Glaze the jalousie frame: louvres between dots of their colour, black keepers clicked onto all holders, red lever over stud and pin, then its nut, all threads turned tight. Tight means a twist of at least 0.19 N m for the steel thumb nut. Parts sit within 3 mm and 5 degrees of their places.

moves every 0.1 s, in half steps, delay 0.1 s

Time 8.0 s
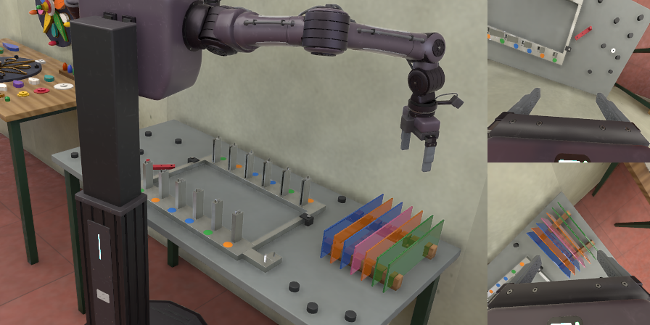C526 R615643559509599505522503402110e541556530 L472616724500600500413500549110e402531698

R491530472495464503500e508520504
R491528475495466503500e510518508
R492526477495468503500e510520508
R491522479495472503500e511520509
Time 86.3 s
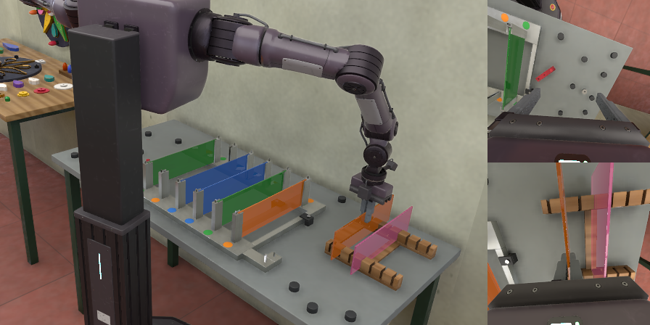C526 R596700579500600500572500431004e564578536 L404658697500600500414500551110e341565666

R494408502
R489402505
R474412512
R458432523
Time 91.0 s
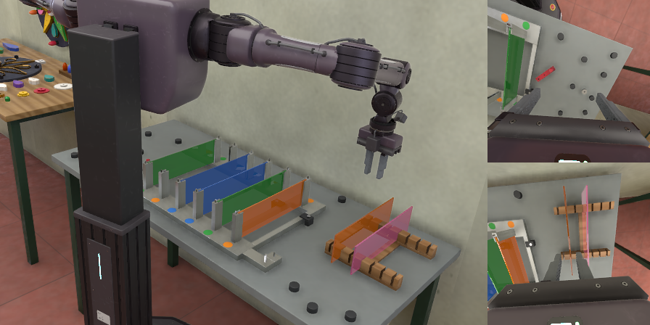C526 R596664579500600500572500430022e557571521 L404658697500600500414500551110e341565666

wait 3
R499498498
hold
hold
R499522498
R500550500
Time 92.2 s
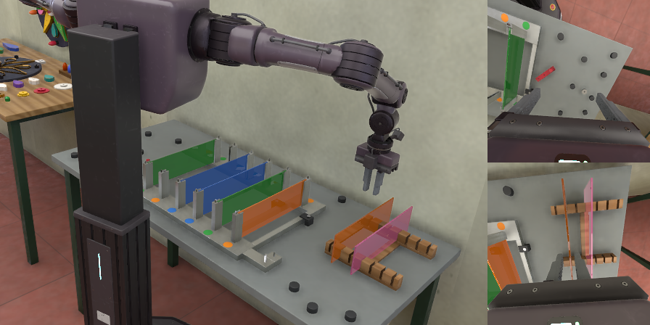C526 R596680579499600499572500430022e560573527 L404658697500600500414500551110e341565666

R499586498
R499570498
R499546498e507514532
R497526499
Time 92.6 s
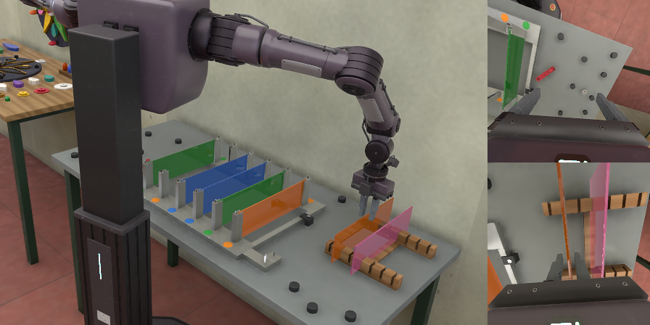C526 R597700579499600499572500430022e563579537 L404658697500600500414500551110e341565666

R497510499
hold
hold
R500498500502500499478
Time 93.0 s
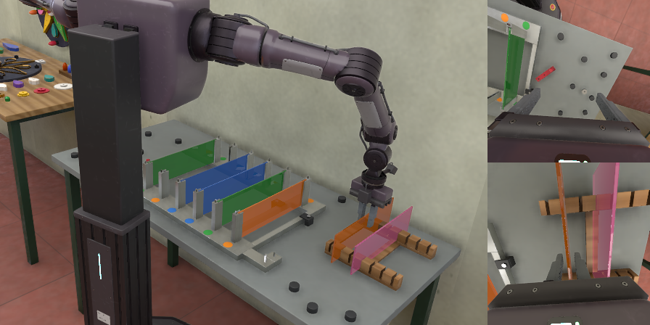C526 R596704579500600500572500430022e564580539 L404658697500600500414500551110e341565666

R500498500
hold
hold
hold
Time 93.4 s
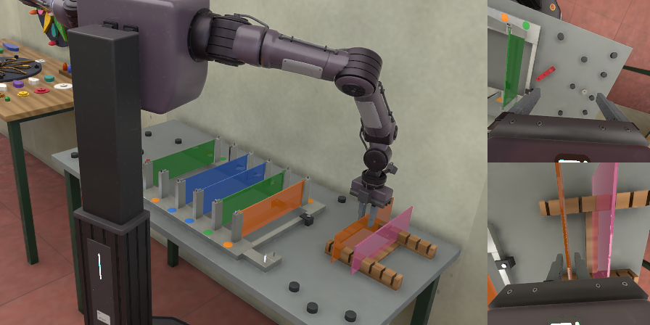C526 R597704579500600500572500430021e564580539 L404658697500600500414500551110e341565666

hold
hold
hold
R499484498
R499466498
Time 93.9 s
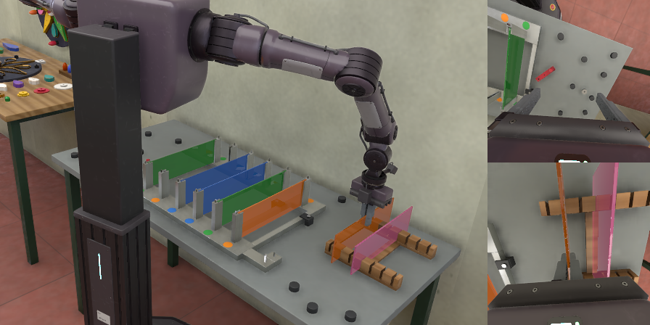C526 R597704579500600500572500430004e564580539 L404658697500600500414500551110e341565666

R497442499
R496422498
R494408502
R489404505
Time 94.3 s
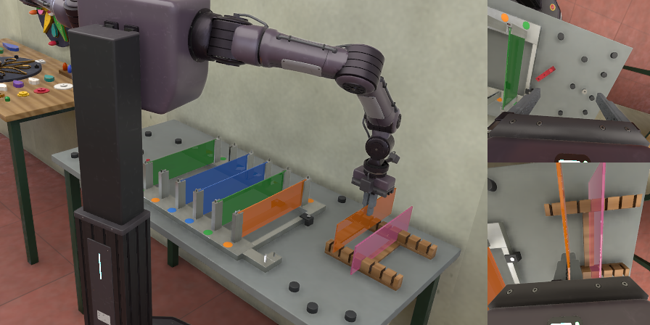C526 R597693579500600500572500430004e562576532 L404658697500600500414500551110e341565666

R474412515
R459428525
R438448536
R423466546
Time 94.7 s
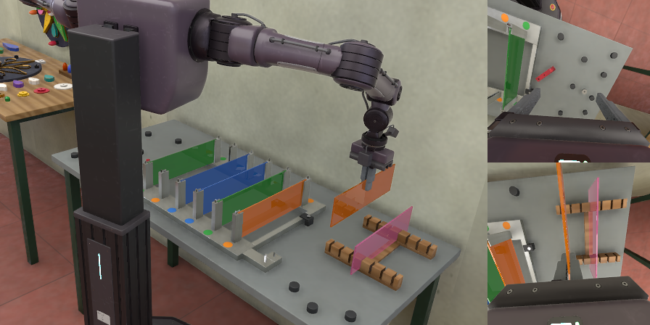C526 R592675582500600500572500430004e559572524 L404658697500600500414500551110e341565666

R412478551
R405484556
R402486558
R402488555
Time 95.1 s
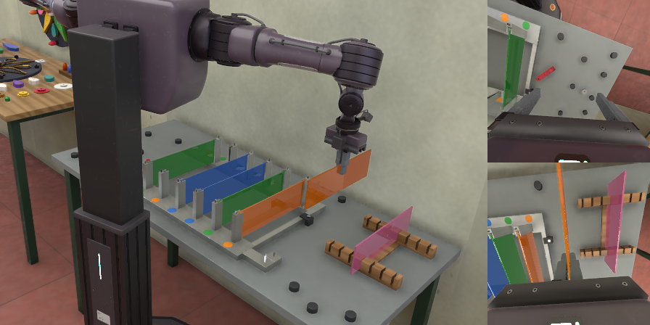C526 R573669594500600500572500430004e560572527 L404658697500600500414500551110e341565666

R402490555e524500561
R403492557
R406492557500500500500
R404496554
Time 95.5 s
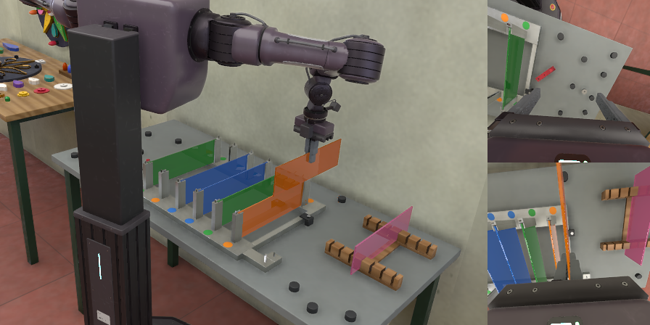C526 R552668607500600500572500430004e565573539 L404658697500600500414500551110e341565666

R403498557
R402498555e502504609
R402496555e493492617
R403496557e482482625
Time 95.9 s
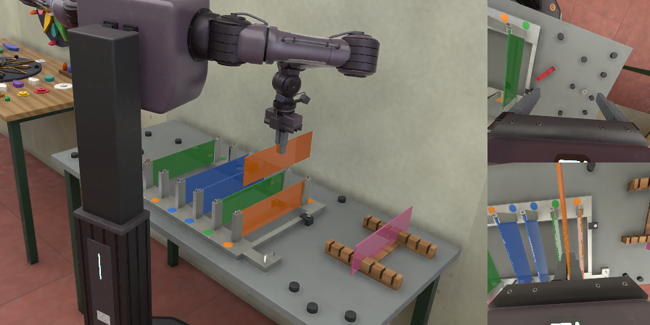C526 R531668620500600500572500430004e567575561 L403658697500600500414500551110e341565666

R405498556e471484622
R405496556e461494615
R405496556e449484615
R407498554e437486608
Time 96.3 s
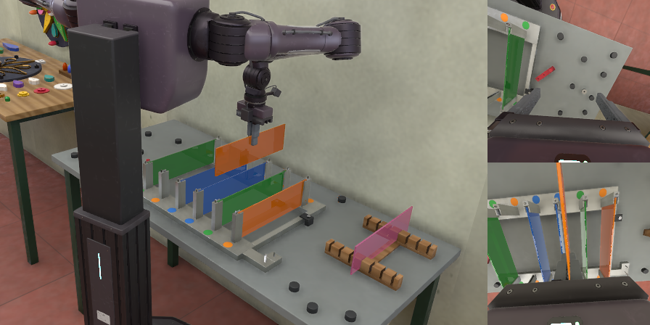C526 R510668633501600500572499430004e561572587 L403658697500600500414500551110e341565666

R407496554e435502593
R404496554e427506586
R407502552e420490582
R415506549e419492570
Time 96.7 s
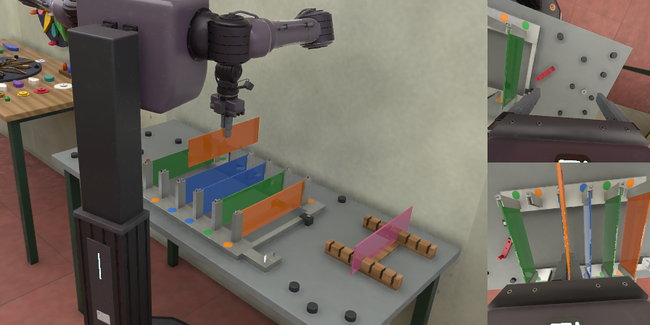C526 R489668646501600500572499430004e546571610 L403658697500600500414500551110e341565666

R430516539e432510550
R447524528e443522537
R467526519e462522523
R484520508e476516514
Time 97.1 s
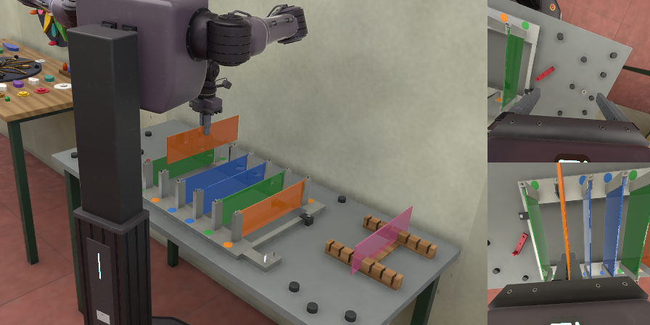C526 R472672656501600500572499430004e530573622 L403659697500600500414500551110e341565666

R496510501
R499500498
hold
hold
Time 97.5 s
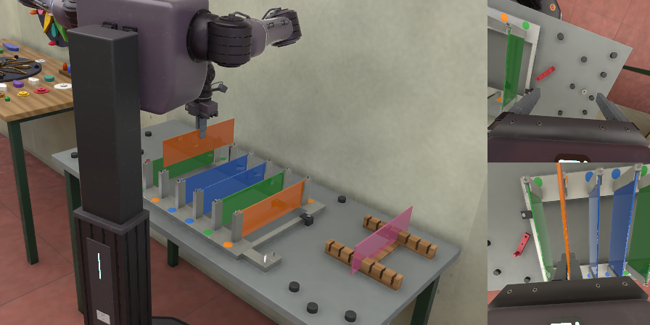C526 R470675657500600500572500430004e528575623 L403658697500600500414500551110e341566666

hold
hold
R504496495
hold
hold
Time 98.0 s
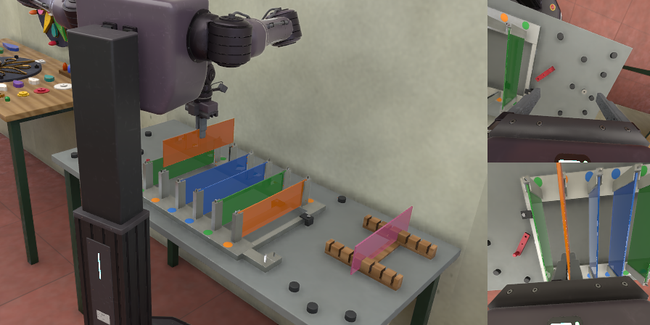C526 R470675657500600500572500430004e528575623 L403658697500600500414500551110e341566666

hold
hold
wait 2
R501510497 Le507484507
R499522496
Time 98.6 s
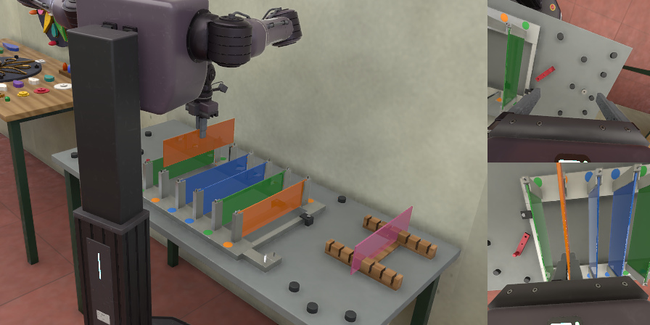C526 R470675657500600500572500430004e528575623 L403658697500600500414500551110e341566666

R499524496
R501516497
hold
R501498497
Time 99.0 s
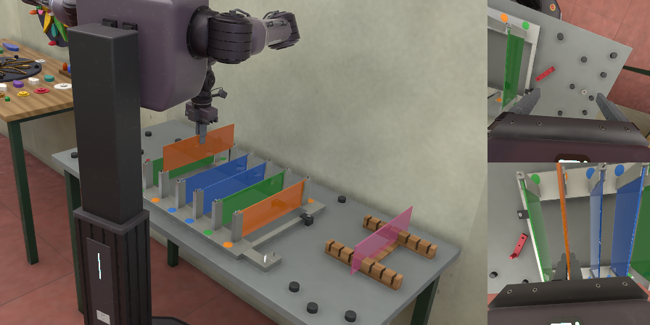C526 R470680657500600500572500430004e527577624 L403659697500600500414500551110e341564666

hold
hold
R501514497
R501534497
R501556497
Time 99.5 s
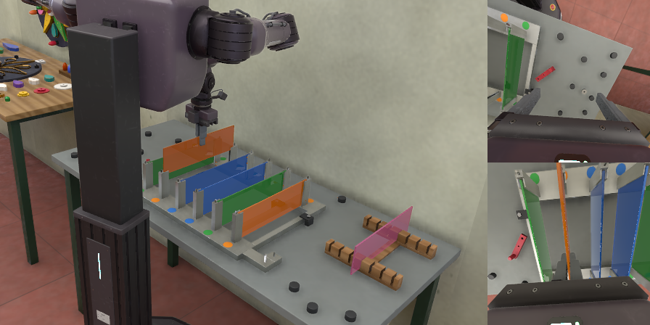C526 R470683657500600500572500430004e526578624 L403658697500600500414500551110e341564666

R501568497
R501570497
R499560496
R501538497
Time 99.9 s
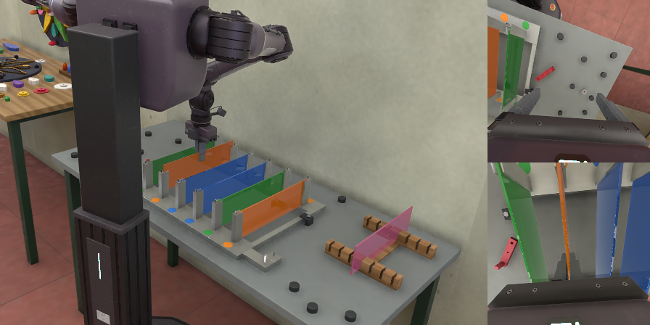C526 R470698657500600500572499430004e523586624 L403658697500600500414500551110e341564666

R501518497
hold
hold
hold
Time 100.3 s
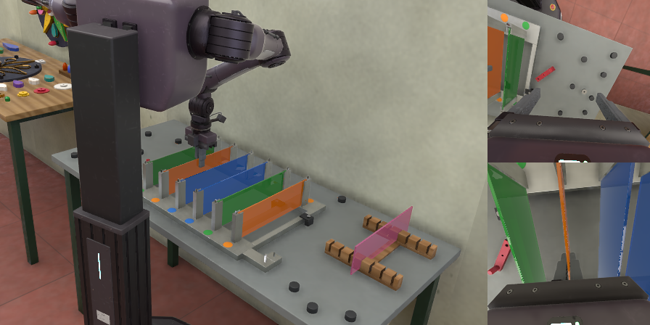C526 R470702657500600500572500430004e521590623 L403658697500600500414500551110e341564666

R502502496500500500518
hold
hold
hold
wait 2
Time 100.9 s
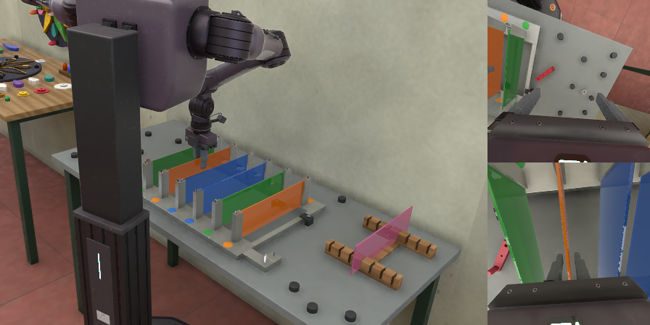C526 R470702657500600500572500430022e521590623 L403659697500600500414500551110e341564666

hold
hold
R501476497
R501450497
R505426497e519452504
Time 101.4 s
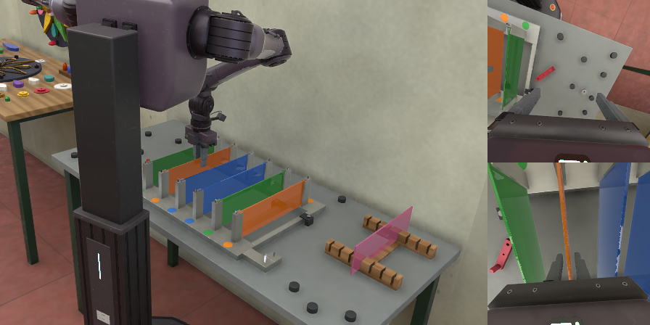C526 R470699657500600500572500430022e522589623 L403658697500600500414500551110e341564666

R512412492
R531420482
R556440468
R578460458
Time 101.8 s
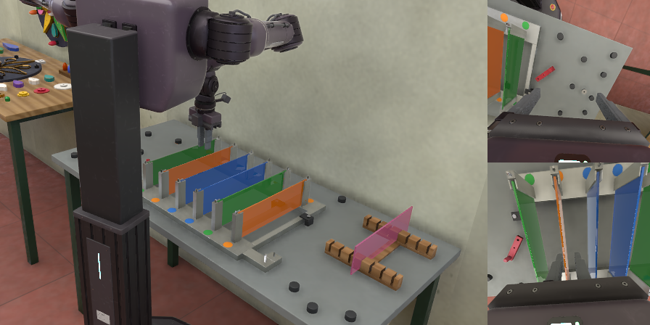C526 R475682654500600500572500430022e529578622 L403658697500600500414500551110e341564666

R589472453
R591476449
R593476448e567470432
R591474449e561468426
